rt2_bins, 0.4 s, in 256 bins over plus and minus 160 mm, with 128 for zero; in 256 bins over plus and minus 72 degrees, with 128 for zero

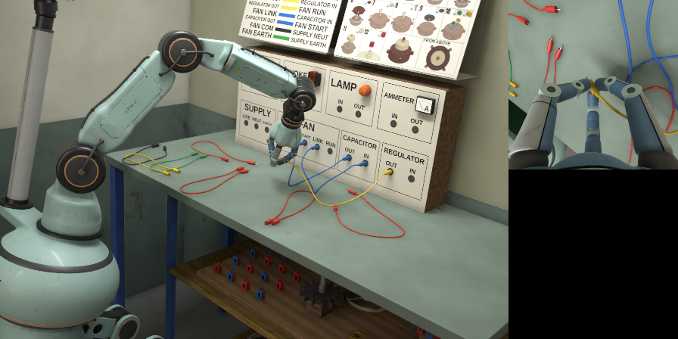R 518 -151 79, 13 41 -90, -5 -90 -42, 8, tips 0 -12 145, 11 5 146, -10 5 145. Base. Camera -693 -1259 630, 67 66 -34, 72 -69 7

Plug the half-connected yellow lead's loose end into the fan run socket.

0 164 110 136 156 126 71 255 128 127 129 127 128 127 128 128 128 128 128 128
